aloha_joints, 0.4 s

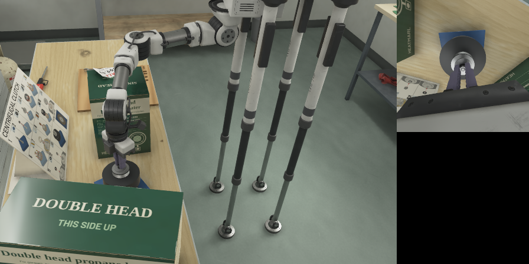R joints -13 89 -95 72 -90 85 -135, 649 471 142, 0 0 -100, -64 77 0, 12. Torso joints 675. Base. Camera 556 1378 1035, -14 -76 -64, -99 13 6
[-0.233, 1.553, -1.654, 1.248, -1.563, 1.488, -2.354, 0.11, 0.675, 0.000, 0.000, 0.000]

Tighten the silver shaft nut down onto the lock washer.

[-0.235, 1.558, -1.661, 1.242, -1.554, 1.484, -1.492, 0.00, 0.675, 0.000, 0.000, 0.000]
